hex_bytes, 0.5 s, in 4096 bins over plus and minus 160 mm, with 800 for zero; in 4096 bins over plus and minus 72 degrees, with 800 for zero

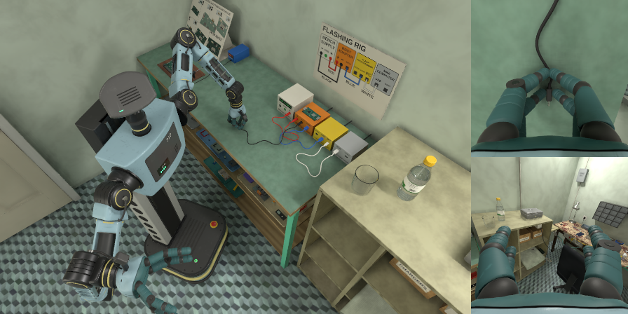R -174 685 182, 99 7 -12, -10 -18 -98, 112, tips 19 -66 131, 19 66 131, -19 66 131, -19 -66 131. L -65 1140 1074, 2 100 -4, -88 0 -47, 0, tips 19 6 133, 19 -7 133, -19 -13 131, -19 12 131. Base. Camera 1157, -6 80 60, 100 7 0

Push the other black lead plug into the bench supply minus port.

8008008008008008000008008008008008008008008008008008008008506B26997EF80B95FFEE80070F74E8009786C98009C26FF80065A6F7800800800
